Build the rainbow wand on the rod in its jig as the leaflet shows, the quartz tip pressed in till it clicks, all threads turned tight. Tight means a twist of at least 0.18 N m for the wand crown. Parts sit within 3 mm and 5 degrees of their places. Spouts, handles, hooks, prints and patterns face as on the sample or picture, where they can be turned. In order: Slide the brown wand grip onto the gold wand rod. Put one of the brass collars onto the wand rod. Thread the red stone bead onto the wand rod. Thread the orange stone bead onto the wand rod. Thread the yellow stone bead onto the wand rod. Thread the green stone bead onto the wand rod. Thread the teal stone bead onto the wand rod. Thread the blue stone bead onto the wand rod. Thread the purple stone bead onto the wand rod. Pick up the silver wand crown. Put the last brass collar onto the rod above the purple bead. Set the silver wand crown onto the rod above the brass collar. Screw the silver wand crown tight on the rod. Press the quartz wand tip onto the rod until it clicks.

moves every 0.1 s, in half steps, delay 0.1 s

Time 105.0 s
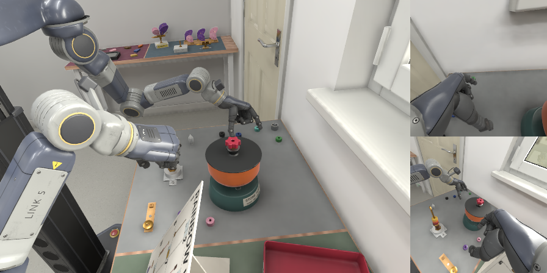C535 R470583355486593535593500538030t515516624i515577625m507544574r490540566l479539559e416589283 L527621428519587454407500462069t516510623i515395623m506457574r490460566l479461560e424605467

Lt499502499
Lt498501500
hold
hold
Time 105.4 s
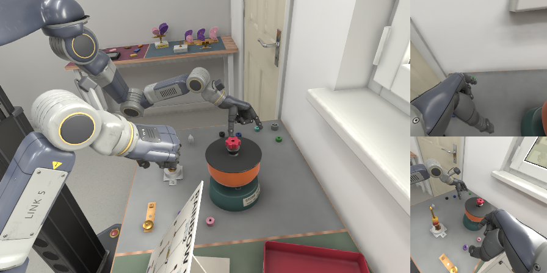C535 R470583355486593535593500538030t515516624i515577625m507544574r490540566l479539559e416589283 L527621428519587454407500462072t515512623i515395624m506457574r490460566l479461560e424605467

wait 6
L513504507500490500500t500494502i500506502
L528508515500480500500t500484502i500516502
L539512518500472500500t500484501
L545514522500466500500i500511500
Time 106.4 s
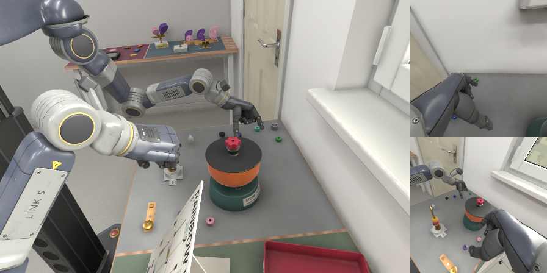C535 R470583355486593535593500538030t515516624i515577625m507544574r490540566l479539559e416589283 L533623431524587457413500450052t515499625i515409626m506457574r490460566l479461560e427604466

L548516522499464498500t500493499i500508499
L549516524501464497500t500498500i500499500
L546516523502466499500t500493500i500505500m500500499r500500499l500500499
L548514522500466500500t500496500m500500501r499500500l499500500
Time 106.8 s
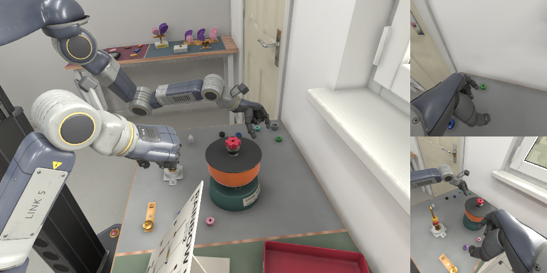C535 R470583355486593535593500538030t515516624i515577625m507544574r490540566l479539559e416589283 L545626437535587465429500429043t515493624i515412626m506457574r490460566l479461559e436602463

L548514522500464500500t500496500i500503500l499500500e553476488
L545514522500466500500t500496500i500504500m500500501l500500501e552474487
L537512519501472497500m500500499l501500500e544476484
L528508515501478497500t500498500i500502500m500500499r501500500
